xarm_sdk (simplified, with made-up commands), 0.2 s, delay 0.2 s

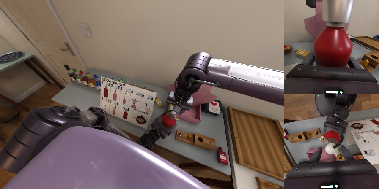R 425 12 265, 1 0 -100, -8 100 0, 64. L 435 10 107, 94 -30 -17, -30 -95 0, 93. Base. Camera 121 38 725, 53 31 -79, 49 -87 0
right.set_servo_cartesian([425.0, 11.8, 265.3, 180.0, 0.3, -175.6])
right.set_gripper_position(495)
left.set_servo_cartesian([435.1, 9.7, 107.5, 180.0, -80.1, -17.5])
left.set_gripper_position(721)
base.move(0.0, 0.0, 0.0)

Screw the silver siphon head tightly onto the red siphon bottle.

right.set_servo_cartesian([424.7, 12.2, 285.2, 180.0, 0.2, -151.5])
left.set_servo_cartesian([434.9, 9.6, 107.9, 179.5, -80.2, -17.1])
left.set_gripper_position(644)
base.move(0.0, 0.1, 0.0)
